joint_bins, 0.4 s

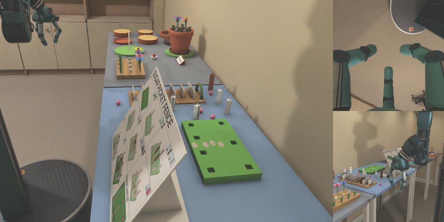R joints -77 -10 134 -41 -108 -122, 200 207 186, 0 0 -100, -100 0 0, 48, tips 0 -33 152, 28 16 152, -28 16 152. Torso joints 805. Base. Camera 48 -1152 559, 46 73 -51, 86 -51 5

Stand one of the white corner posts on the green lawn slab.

128 128 126 129 130 129 84 128 128 128 128 128 128 128 128 128 142 128 128 128
